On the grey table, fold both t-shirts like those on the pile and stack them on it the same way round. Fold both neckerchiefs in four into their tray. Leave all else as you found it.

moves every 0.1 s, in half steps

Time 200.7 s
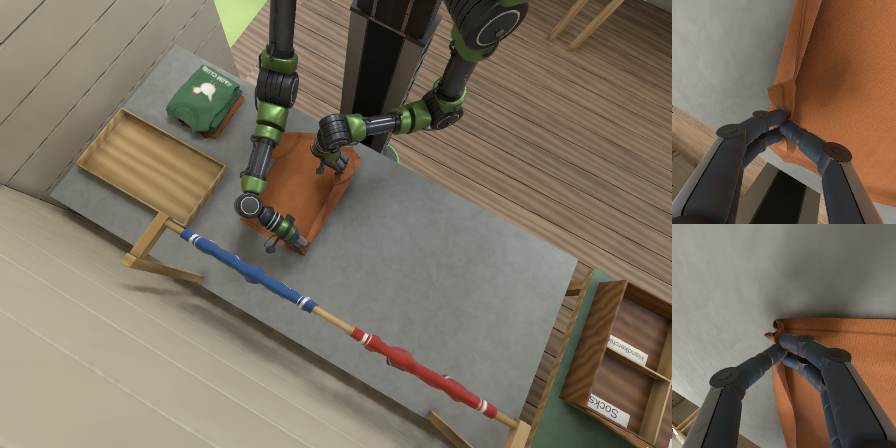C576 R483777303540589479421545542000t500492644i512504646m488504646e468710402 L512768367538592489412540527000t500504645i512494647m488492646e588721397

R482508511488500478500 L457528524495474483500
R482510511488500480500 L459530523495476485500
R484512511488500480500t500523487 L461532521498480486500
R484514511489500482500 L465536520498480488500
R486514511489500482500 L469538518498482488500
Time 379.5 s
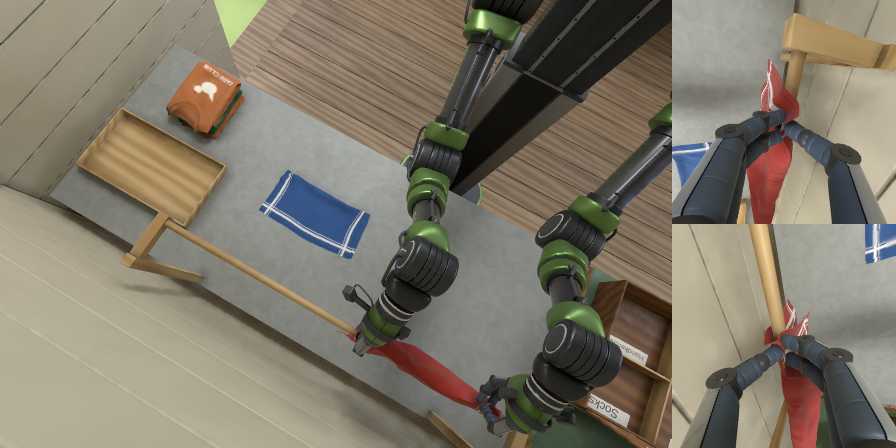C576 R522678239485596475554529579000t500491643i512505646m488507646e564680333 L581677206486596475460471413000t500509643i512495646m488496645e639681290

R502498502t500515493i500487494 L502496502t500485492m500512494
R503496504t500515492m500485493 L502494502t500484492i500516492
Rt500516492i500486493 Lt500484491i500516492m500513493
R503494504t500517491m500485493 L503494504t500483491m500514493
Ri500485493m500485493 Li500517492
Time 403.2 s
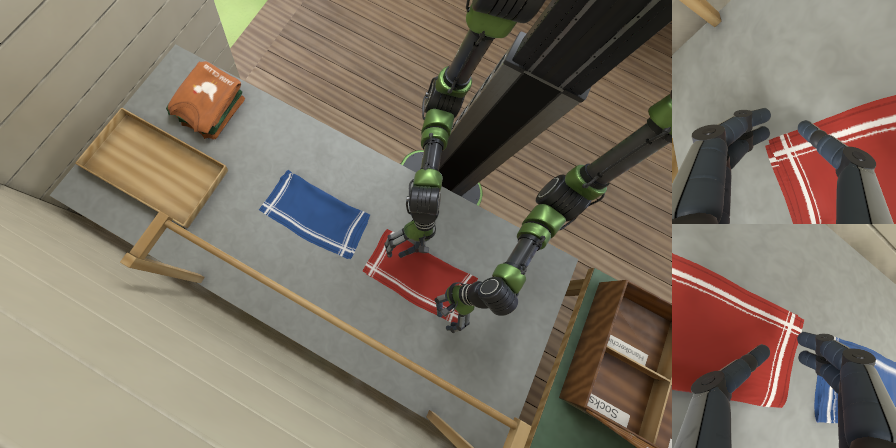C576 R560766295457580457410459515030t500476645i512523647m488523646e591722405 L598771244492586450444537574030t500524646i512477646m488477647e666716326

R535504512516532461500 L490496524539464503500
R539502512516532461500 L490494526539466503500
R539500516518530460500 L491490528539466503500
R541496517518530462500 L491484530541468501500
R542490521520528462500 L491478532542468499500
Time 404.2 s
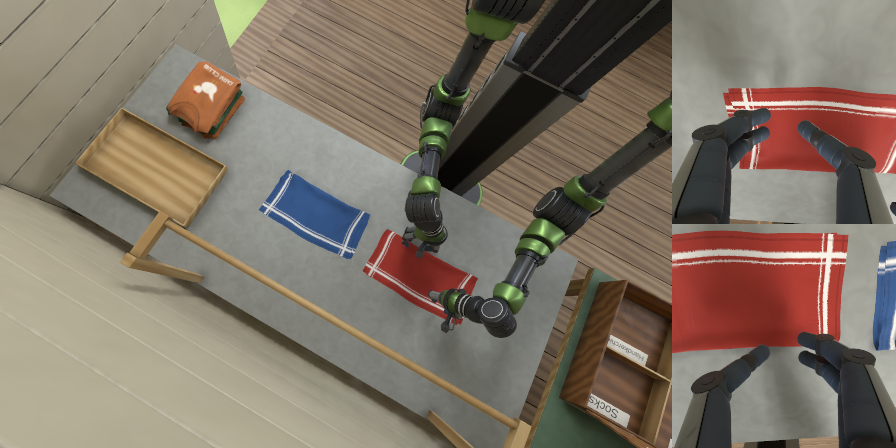C576 R577765301492599491411497546030t500476645i512523647m488523646e589722396 L593766255503600501415502552030t500524646i512477646m488477647e659710314

R571526462506508489500 L433524536512492500500
R575538451 L419536536
R569542450 L421542536
R557538456 L432538530
R538526471 L455526520
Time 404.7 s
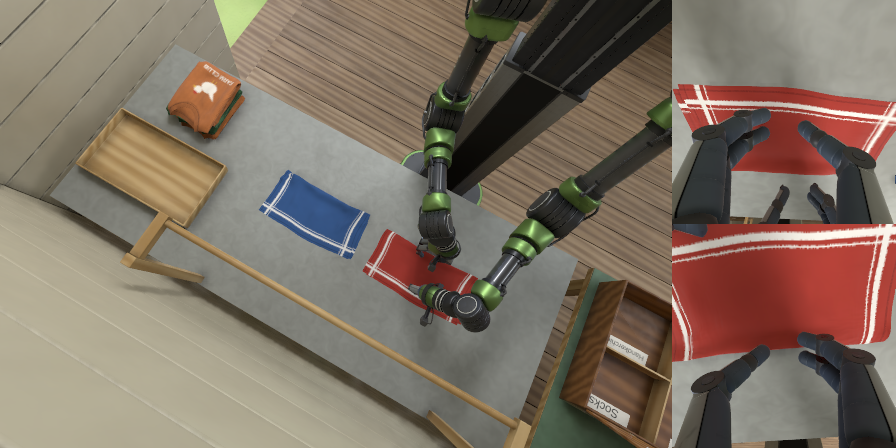C576 R589772293496600495413499549030t500476645i512523647m488523646e589721390 L579772262504600506413500550030t500524646i512477646m488477647e651706312

hold
R509504494
hold
hold
hold
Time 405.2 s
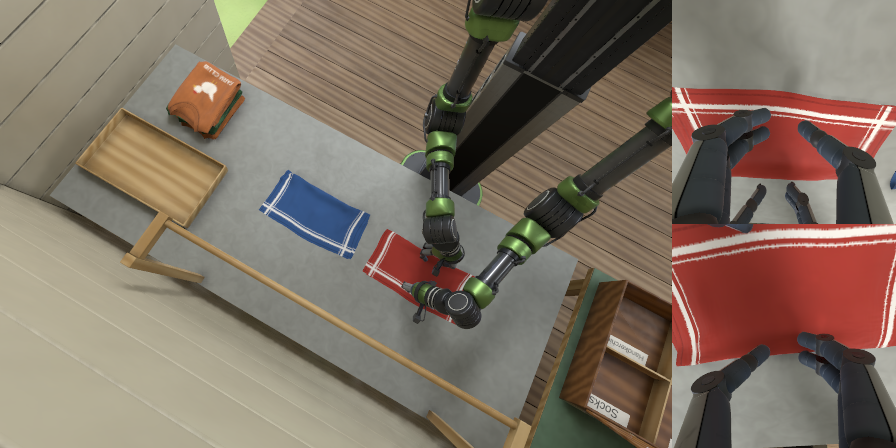C576 R592773290497600494413500549030t500476645i512523647m488523646e589721388 L576773263503600506413500550030t500524646i512477646m488477647e649705312

R500504502 L502504502
R500512502 L502510502
R500520502 L502520502500498500500
R500528502502498500500 L502526500
R500532502 L502530500498498500500
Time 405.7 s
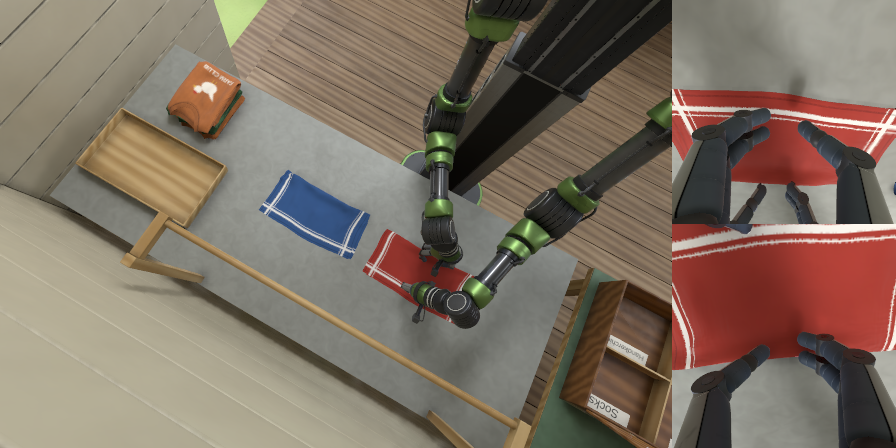C576 R592776290497600494413500549030t500476645i512523647m488523646e589721388 L576776263503600506413500549030t500524646i512477646m488477647e649705312

R498534502 L502532500
R498530502 L502528502496498501500
R500524502 L502522502
R500514502 L503514504
hold
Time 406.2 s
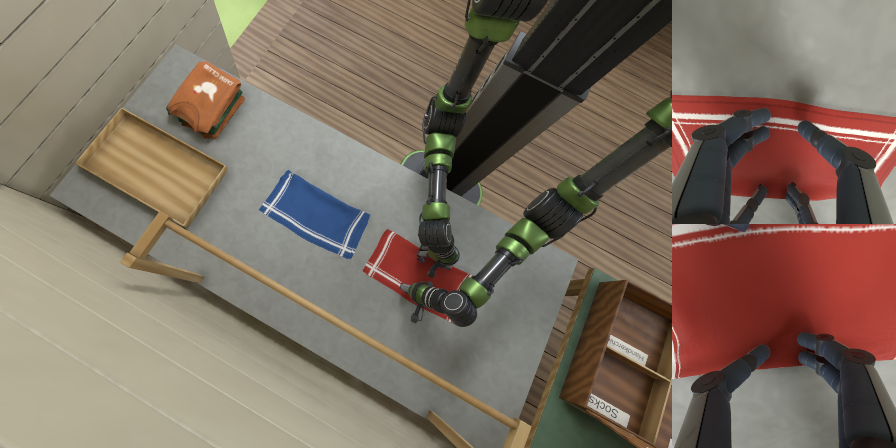C576 R592782290497600495412500548030t500476645i512523647m488523646e589720387 L576782262503600505412500548030t500524646i512477646m488477647e649705312

hold
hold
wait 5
R500504502 L502502502
R500512500 L502510502
R500516500 L500514502
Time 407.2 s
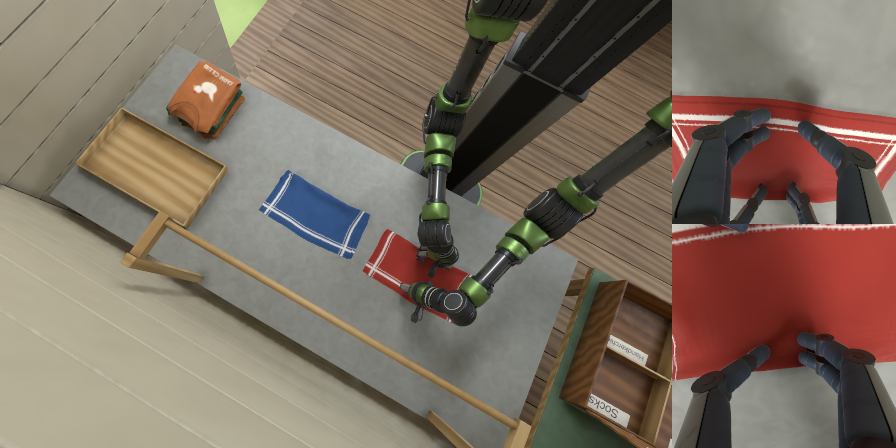C576 R592783290497600495412500548030t500476645i512523647m488523646e589720387 L577783263503600505412500548030t500524646i512477646m488477647e649705312

R502514500 L500514502
R502512502 L500512502
Rm500500501 L503510504
R500508502 L502508502i500500501
R500506502 L502506502
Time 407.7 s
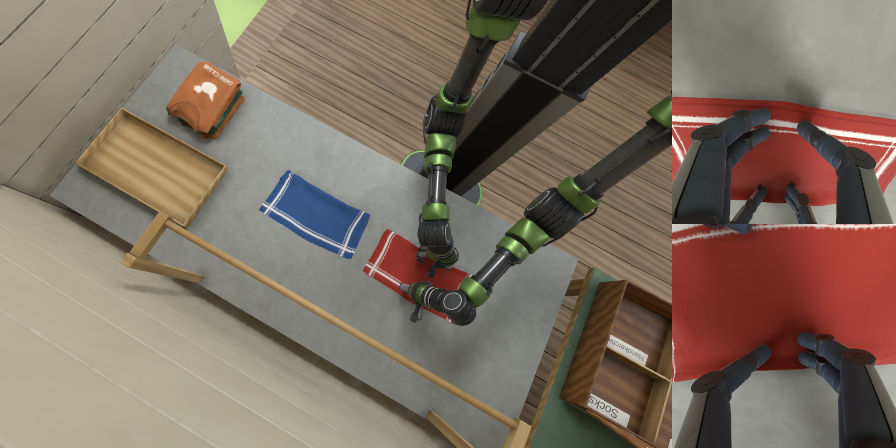C576 R592783290497600495412500548030t500476645i512523647m488523646e589720387 L576783263503600504412500548029t500523645i512477646m488477647e648704311

L502506502502500500500
Rt500499501 Lt500501500
Rm500499502
R501506504500500498500 Lt500502500
hold
hold
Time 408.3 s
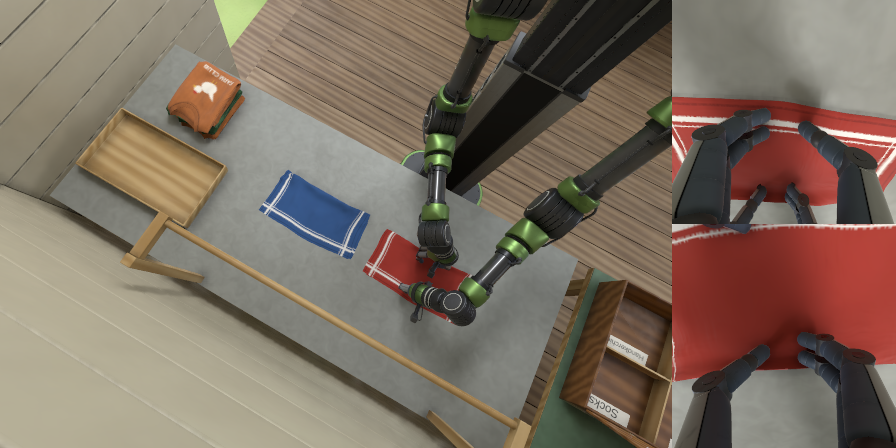C576 R592783290497600495412500548030t500476646i512523647m488522647e589720387 L576783262503600505412500548030t500525645i512477646m488477647e648704311

Rm500500501
Rt500506500i500495500m500494500 L503504504t500496501i500504501m500506500
R502506502
Rt500506500i500495500 L503506504t500495500i500504500
Rt500506500i500495500m500495500 Lt500494500i500505500m500506500
R501504504t500506500i500495500m500495500 Lt500494500i500505500m500506500
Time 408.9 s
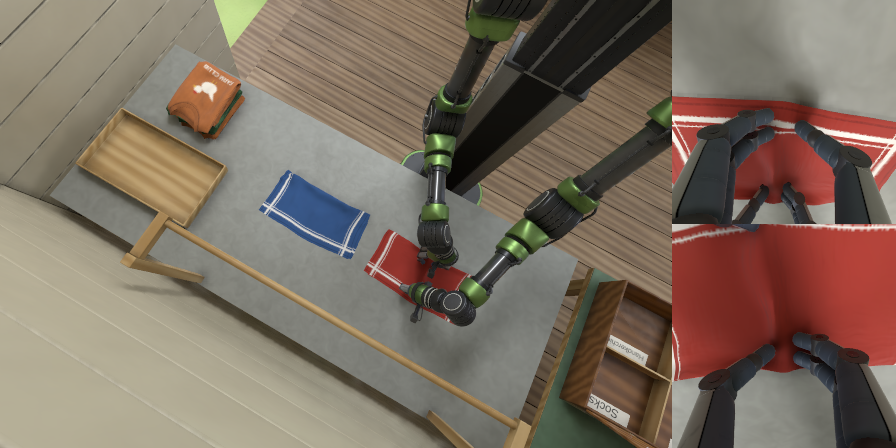C576 R592783290498600495412500548018t500482646i512518647m488517646e589720387 L576783262502600505412500548020t500520646i512481646m488483647e648704311

Rt500506500i500494500 L505504503t500494500m500506500
Rt500506500i500494500m500496501 Lt500494500i500504501m500506500
R501506504t500506499i500494499m500495500 L505506503t500494499i500505500m500506499
Rt500501499i500493499m500494500 Lt500494500i500505500m500506500
Rm500494499 Lt500494500i500505500m500506500
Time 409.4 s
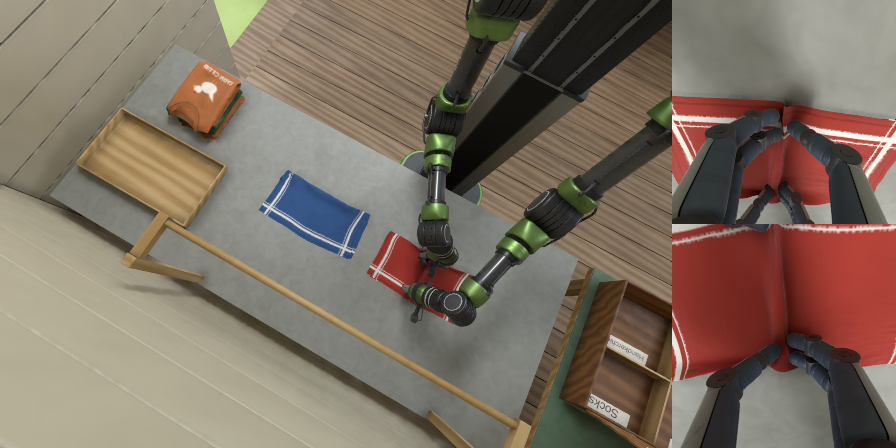C576 R592783290498600495412500548008t500487646i512511647m488512647e589720387 L577783262503600505412500548005t500511646i512487646m488492647e648704311

R501506504i500494500m500499500 Lt500495500i500505500m500505500
Ri500494500 Li500505500m500507499
Ri500494500 Lt500500499i500505500
Ri500493499 L502506502i500506499m500504498
Rt500507497i500494497m500496498 L502504502t500499499i500506499
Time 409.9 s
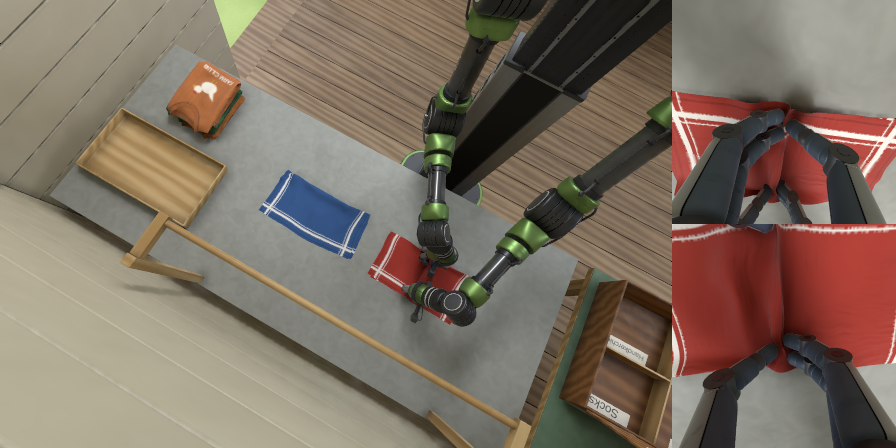C576 R592783290497600495412500548007t500485646i512507648m488511647e589720387 L576783263503600505412500548000t500510646i512492647m488494648e648704311

Rt500516493i500488494m500488495 Lt500499500i500505500m500502499
Rt500524488i500482490m500482492 Li500505500
Rt500524487i500482490m500482492 Li500505500
R503506504t500522488 L503506504t500493497i500504498m500507497
Lt500483492i500511494m500514493
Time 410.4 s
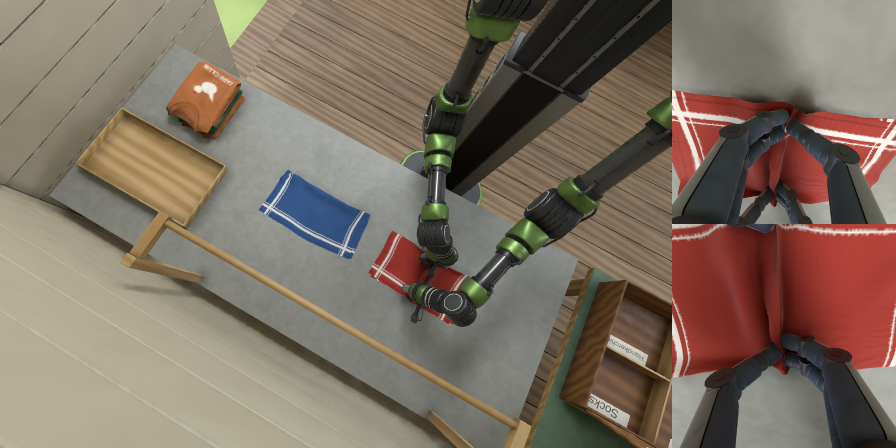C576 R592783290498600495412500548000t500489644i512505646m488506645e589720387 L577783263503600505412500548000t500511646i512496647m488494648e649704311

L501504504t500475486i500517490m500521489
Lt500474485i500519489m500522488
Li500518490
L502504500
hold
R501506506
L502506502
hold
L502504502
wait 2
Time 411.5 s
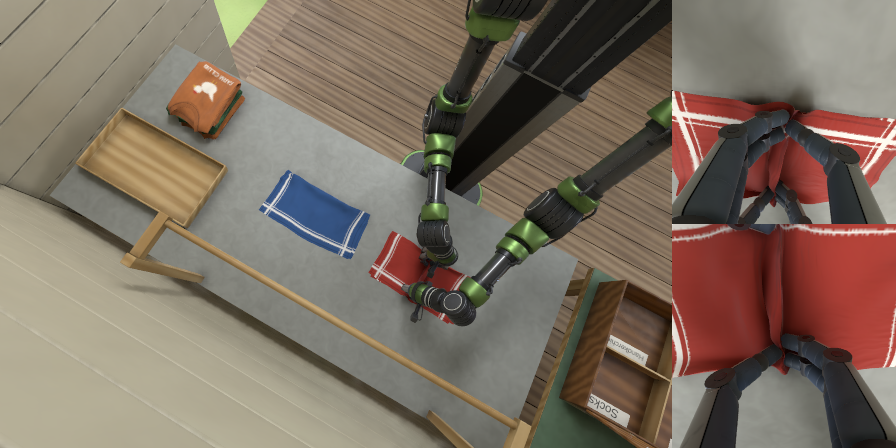C576 R592783290498600494412501548000t500489644i512505646m488506645e589720387 L577783263503600505412500548000t500510645i512497646m488495647e648704311

R501508504
L502506502
R501506504
hold
L502504500
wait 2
R503498506 L502498500
R503490506 L502490500
R503478508502498502500 L502478500
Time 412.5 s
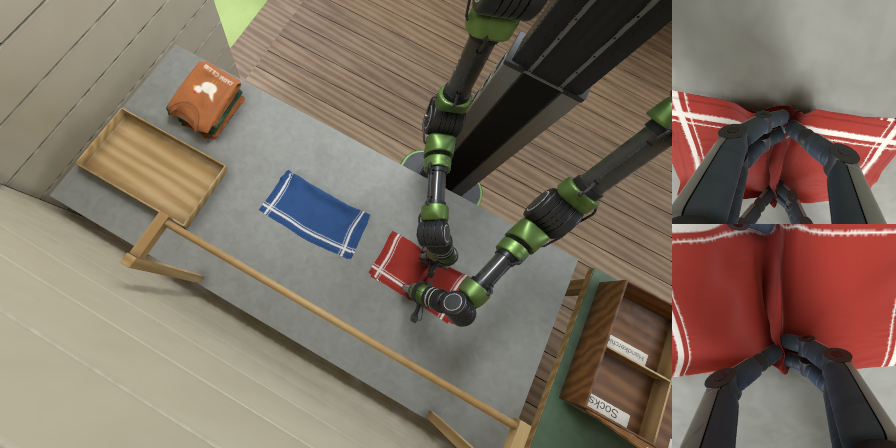C576 R592783290498600495412500548000t500489644i512505646m488505645e589720387 L577783263503600505412500548000t500509645i512497646m488495647e649704311

R503466508500498502500 L502464500500500498500
R503452508 L500452500502500498500
R503444508498500502500 L500444500
R503440506498500502500 L500440500504500497500
R503442506496500503500 L500438500
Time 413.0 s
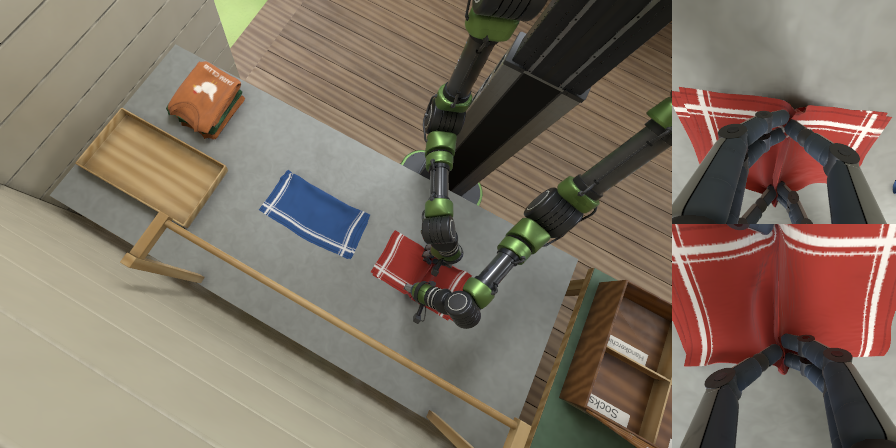C576 R592774290496600494412499548000t500489644i512505646m488505645e589721388 L577774263504600507412500548000t500509645i512497646m488496647e649705312

R505444503 L500440498504498497500
R505448505 L500444500
R503456504498500500500 L500452500
R503466506 L500462500502500500500
R503478504m500486493
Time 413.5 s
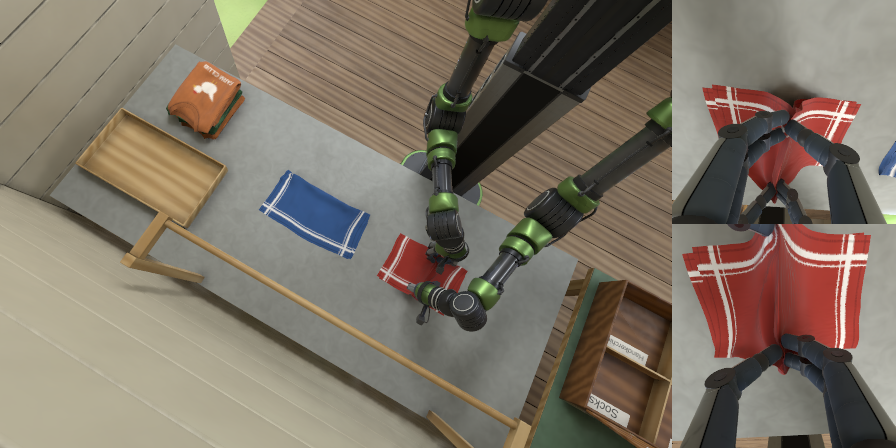C576 R592765290495600492412500548000t500489644i512505646m488505645e589721389 L577765263505599508412501548000t500509645i512497646m488496647e650705312

L498486500
R503494504 L498492500
hold
hold
L500496500
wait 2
R503490504 L500488500
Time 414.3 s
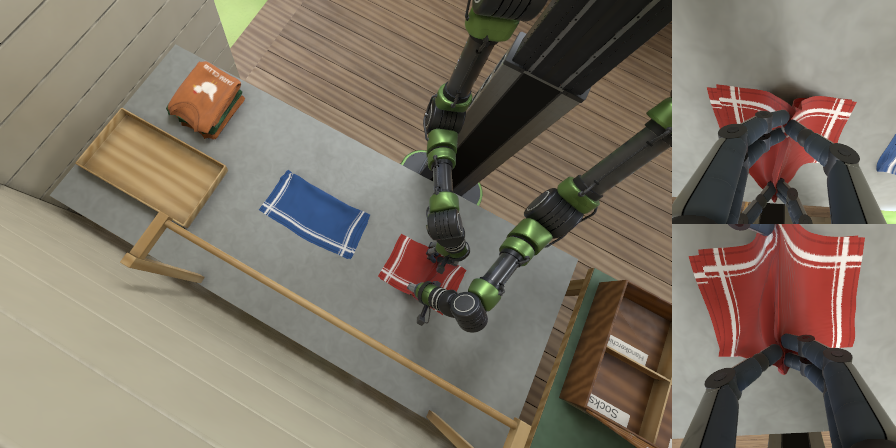C576 R592764290495600492412500548000t500489644i512505646m488505645e589721389 L577764263505599509412500548000t500509645i512497646m488496647e649705312

R503478504 L500476500
R503462504498500502500 L500460500
R503448504 L500446500
R503436504 L500434502
R505426503 L500424502500498502500
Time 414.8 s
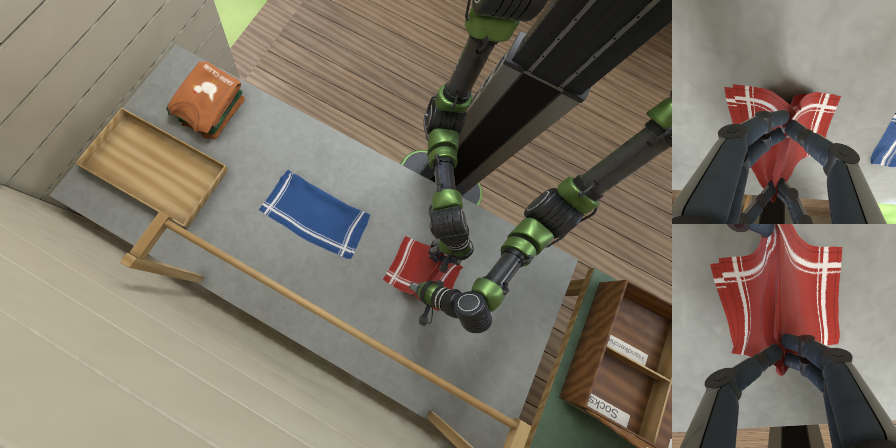C576 R592758290494599491412499548000t500489644i512505646m488505645e589721388 L577758263505599509412500548000t500509645i512497646m488496647e649705312

R505420503500498500500 L502418500
R507416503500496500500 L506414499500496502500
R510416500500494500500 L511414496500494500500
R514418500500494500500 L515416495500494500500
R518424499500492500500 L521422492500492500500
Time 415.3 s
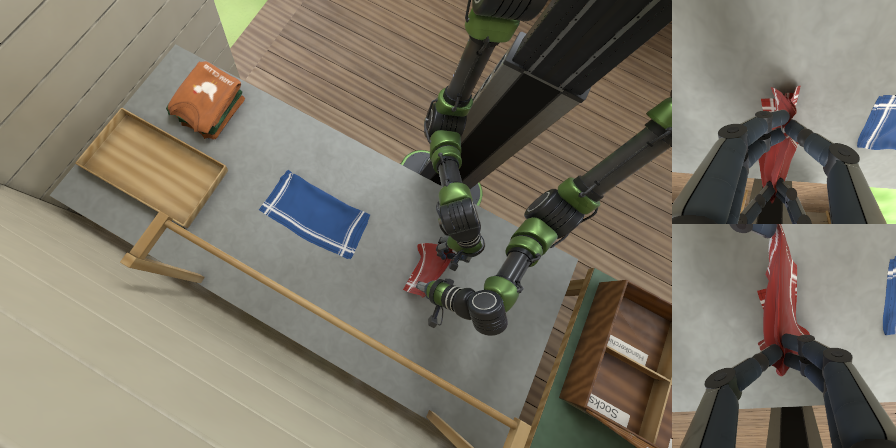C576 R593742290494599491411499546000t500489644i512505646m488505645e589719383 L578742262504599509411500546000t500509645i512497646m488496647e649704311

R522430498500488500500 L527428489498488500500
R526438496500484500500 L538436485498484500500
R531442493500480500500 L548442484500480500500
R539448491502478500500 L559446480500478500500
R547452488502478500500 L567450476500478500500
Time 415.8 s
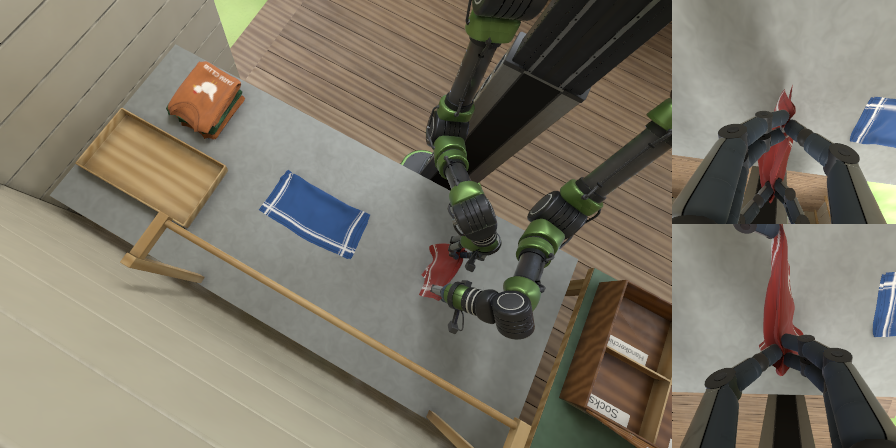C576 R597730289495599490407499537000t500490644i512505646m488505645e589717376 L585730260503599510407499537000t500509645i512497646m488496647e652705310

R548458486502478500500 L573454473500478500500
R550462483500478500500 L577460473500478500500
R550468483500476498500 L575466473500476498500
R550472483500476498500 L575472473500476498500
R550474481499476496500 L573474473499476496500
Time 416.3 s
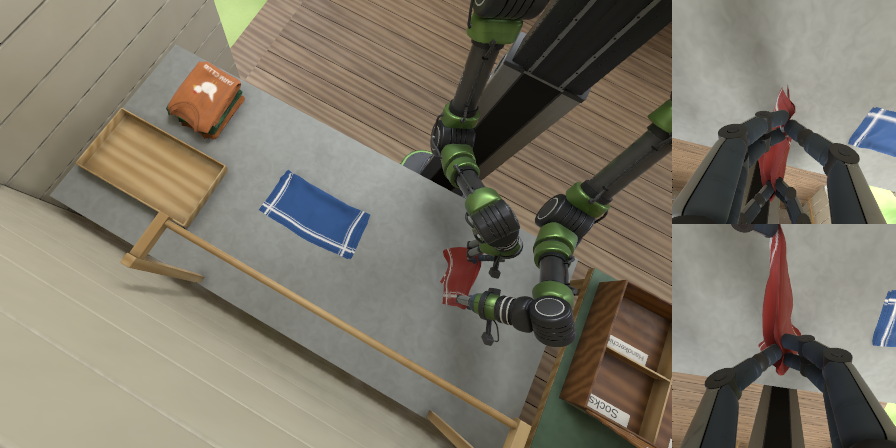C576 R606724285497599490403500523000t500490644i512505646m488505645e591714368 L599723255502599510403500523000t500509645i512497646m488496647e658707309

R548478482499476496500 L573478473499476496500
R549480479499476496500 L575480473499476496500
R549484479499476496500 L575482473499476496500
R549486479499478496500 L573484473499478496500
R546490482502480498500 L569488476499478496500
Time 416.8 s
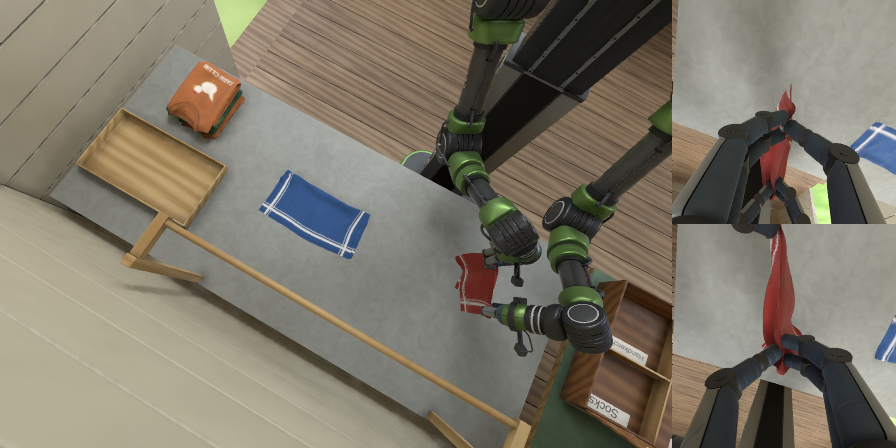C576 R615720280501599489400502508000t500490644i512505646m488505645e594711361 L612720250503599511400502508000t500509645i512497646m488496647e664708308

R538492485500482498500 L557492480500482498500
R529496489500486498500 L544494486498486498500
R519496495500490498500 L529496491
hold
hold
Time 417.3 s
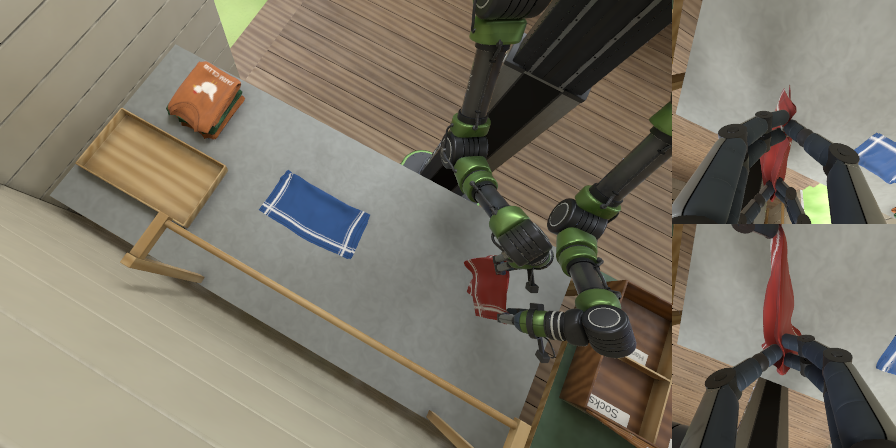C576 R621719278503599489400503499000t500490644i512505646m488505645e596709357 L621719247503599510400503500000t500509645i512497646m488496647e667709308

R501500504
hold
hold
hold
hold
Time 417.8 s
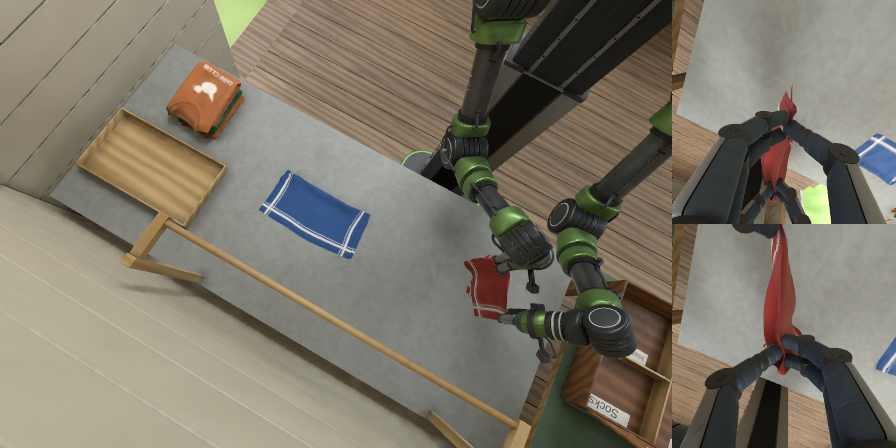C576 R621719278503599489400503499000t500490644i512505646m488505645e596709357 L621719246503599510400503499000t500509645i512497646m488496647e667709308

hold
hold
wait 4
B500497500
B500492500
B500484500
